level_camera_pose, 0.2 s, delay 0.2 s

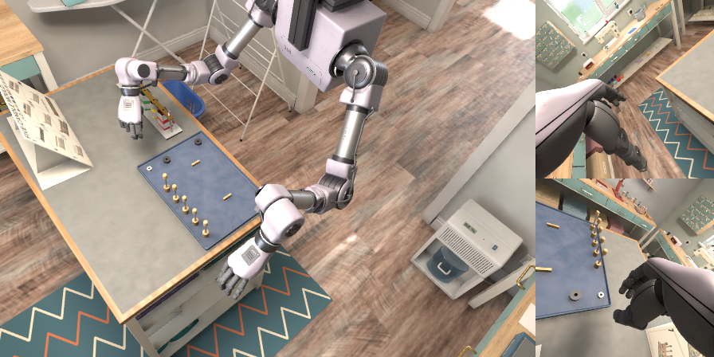R -365 1130 967, -1 100 0, 6 0 -100, 29, tips 15 25 124, 22 69 126, 5 69 125, -11 40 66, -27 38 60. L 20 1000 397, 0 100 0, 81 0 59, 96, tips 15 12 123, 26 -105 124, 5 -106 125, -16 -106 122, -40 -102 103. Base. Camera 1292, 7 82 57, 100 -9 0
R409782492499600500506500400029t500500500i500500500m500500500r500500500l500500500 L505750349500600500581500559096t500500500i500500500m500500500r500500500l500500500 B500500500

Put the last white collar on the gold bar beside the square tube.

R414793477500600500519500402029r500500499
